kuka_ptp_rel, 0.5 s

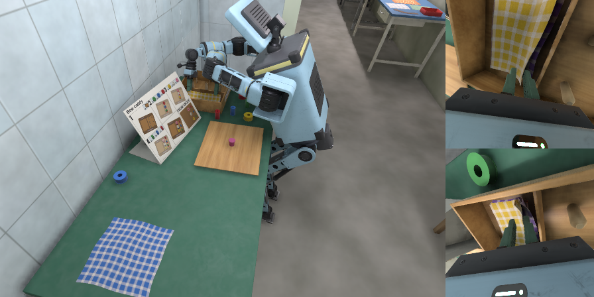R joints 115 16 -92 59 107 -73 33, 629 -45 60, -6 38 -92, 12 -91 -39, 17. L joints 126 -14 -107 69 102 -97 89, 452 -68 59, -5 37 -93, 14 -92 -38, 16. Torso joints 372. Base. Camera -73 1254 912, 24 -69 -68, -93 -36 3

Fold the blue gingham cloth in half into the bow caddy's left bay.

R: PTP_REL {A1 4.34, A2 0.27, A3 0.03, A4 1.20, A5 0.26, A6 -3.92, A7 2.39}
R: GRIP(24.9)
L: PTP_REL {A1 1.55, A2 1.84, A3 6.61, A4 1.54, A5 -1.19, A6 -3.72, A7 0.71}
L: GRIP(25.0)
